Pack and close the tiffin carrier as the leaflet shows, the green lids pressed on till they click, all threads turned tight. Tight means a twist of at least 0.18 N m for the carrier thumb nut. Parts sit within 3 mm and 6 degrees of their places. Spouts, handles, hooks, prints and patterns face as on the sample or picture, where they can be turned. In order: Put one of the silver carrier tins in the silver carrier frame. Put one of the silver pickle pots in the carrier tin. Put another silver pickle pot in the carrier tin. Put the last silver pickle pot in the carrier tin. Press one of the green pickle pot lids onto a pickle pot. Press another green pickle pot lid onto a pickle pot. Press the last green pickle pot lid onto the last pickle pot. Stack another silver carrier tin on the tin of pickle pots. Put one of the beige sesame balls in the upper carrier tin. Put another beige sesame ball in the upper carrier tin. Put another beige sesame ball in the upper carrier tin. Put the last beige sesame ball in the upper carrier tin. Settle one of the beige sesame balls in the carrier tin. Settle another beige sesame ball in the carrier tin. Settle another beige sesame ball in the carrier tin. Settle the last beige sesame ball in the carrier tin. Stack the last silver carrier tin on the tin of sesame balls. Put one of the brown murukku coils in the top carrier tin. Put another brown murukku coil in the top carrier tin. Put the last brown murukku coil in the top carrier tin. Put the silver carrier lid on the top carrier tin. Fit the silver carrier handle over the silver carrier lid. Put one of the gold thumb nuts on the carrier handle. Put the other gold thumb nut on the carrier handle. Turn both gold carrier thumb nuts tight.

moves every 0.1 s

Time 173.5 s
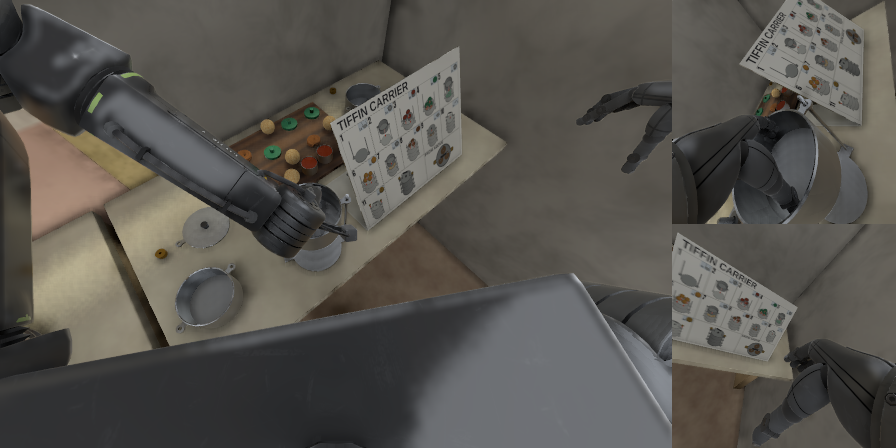C563 R602573319500600500483500599081t513489603i518589604m503590605r489590602l476588586e624563233 L488614309498600500497500400081t502506603i518400598m503400604r492466556l482467550e429525300

L499507499
L500517499
L500532499
L500544499e511536513
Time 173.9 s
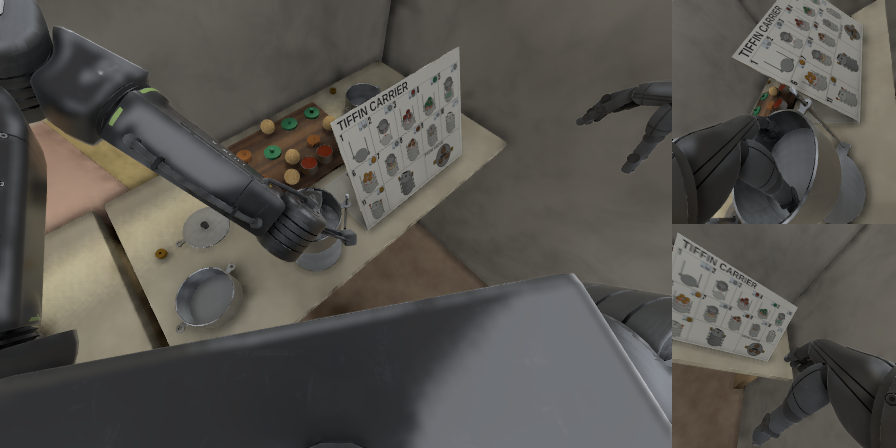C563 R602573320500600500483500599081t513489603i518589604m503590605r489590602l476588586e624563233 L488620309498600500497500400081t502506603i518400598m503400604r492466556l482467550e429529301

L499553499e514543513
L499557498e514548511
L499557498e510552508
Re500501502 L499553498e501556504
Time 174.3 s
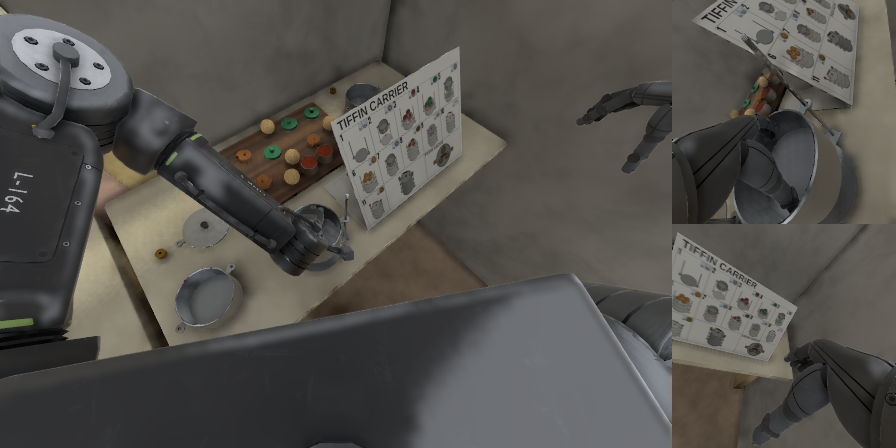C563 R602573319500600500483500599081t513489603i518589604m503590605r489590602l476588586e624563233 L488637309498600500497500400081t502506603i518400598m503400604r492466556l482467550e433543305

L499544498t507518494i502503503m502491496e497549501
L499532498t511519494i503507505m502487494e493542498
L499519498t514518493m503483491
Lt515515494i501499500m502481490
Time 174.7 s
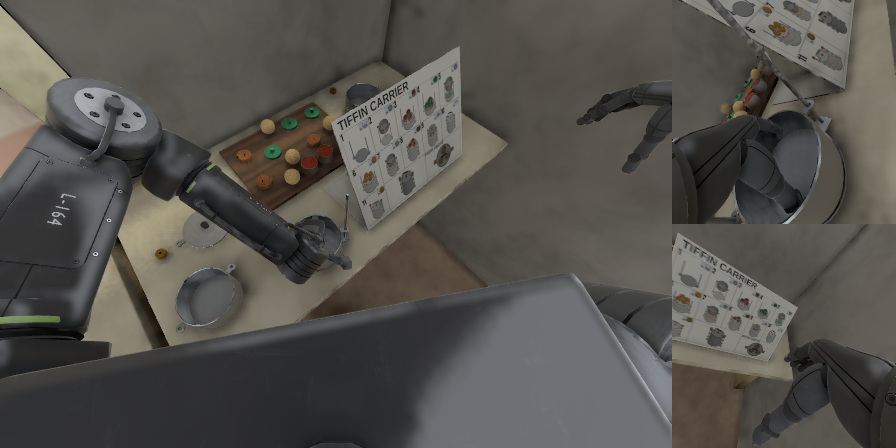C563 R602573319500600500483500599081t513489603i518589604m503590605r489590602l476588586e625563233 L488647309498600500497500400081t510507604i521406602m504400605r492466556l482467550e432556305

L500503499t514515493i499492496
Li499491495m500482490
hold
Lt506521492i499494496m498494497
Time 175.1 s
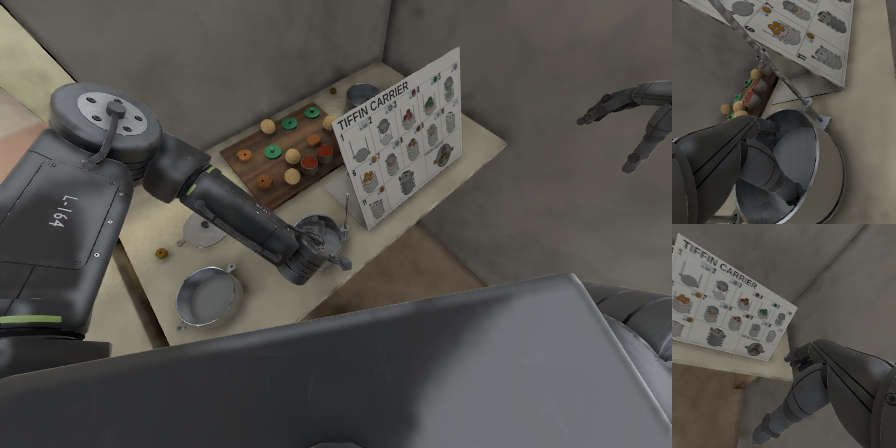C563 R602573320500600500483500599081t513489603i518589604m503590605r489590602l476588586e625563233 L488647310498600501496501400081t513506604i520400599m505399604r492466556l482467550e432557305

L501501500t502504499i500504502m501514501
Lt500495500i501519506m501520501
Lt499489500i501521506m501521501
Lt500489500
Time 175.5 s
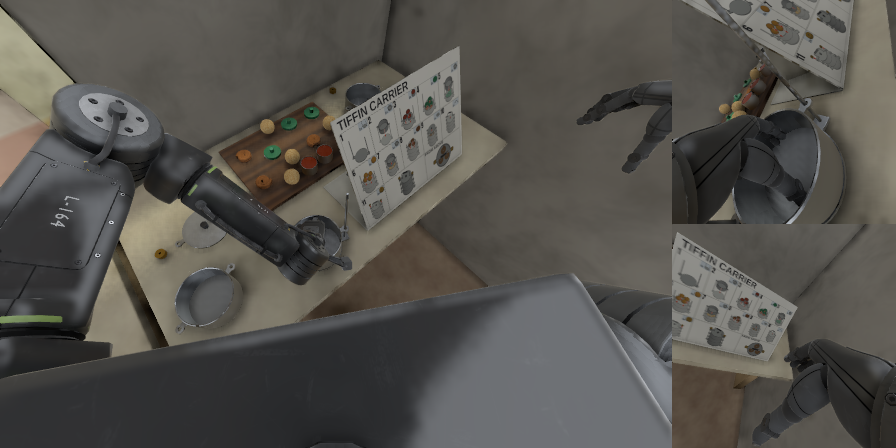C563 R602573319500600500483500599081t513489603i518589604m503590605r489590602l476588586e624563233 L488648309498600501497501400070t513501604i520419605m505419605r492466556l482467550e431558305

Lt500493500i500507500m500506500
Lt500495500i500504500m500505500
L499500499i500504500m500505500
Lt500504499r500500499
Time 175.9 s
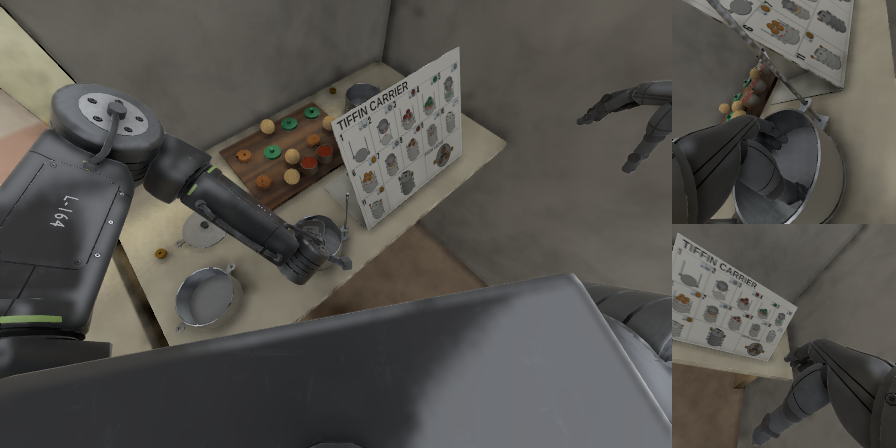C563 R602573320500600500483500599081t513489603i518589604m503590605r489590602l476588586e624563233 L488648309498600500497500400057t513494605i520425605m505425605r492466556l482467550e431558305

Lt500488500i500512500m500511499r500500497l500500498
Lt500498500i500501500m500501500r500500499l501500500
Lt501486498i500504500m500505499r500500499l500500499
Lt500506499i500495500m500495500r500500501l500500501
